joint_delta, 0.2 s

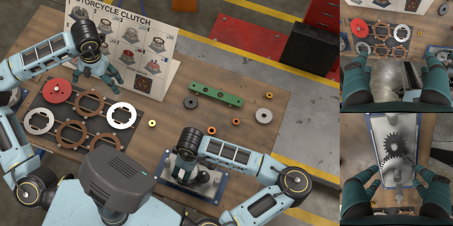R joints 87 48 -91 134 -95 89 96, 329 -120 70, 1 0 -100, -98 17 -1, 73, tips 18 -44 131, 19 45 131, -19 45 131, -19 -45 131. L joints 127 47 -97 98 -62 106 -36, 433 200 307, 0 0 -100, 0 -100 0, 112, tips 19 66 131, 19 -66 131, -19 -66 131, -19 66 131. Torso joints 683. Base. Camera -161 -191 1466, 43 12 -90, 29 -96 1

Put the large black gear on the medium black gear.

R537471543431567535550480t500508500i500489500m500490500r500510500 L500500500499500500499500 B500500500
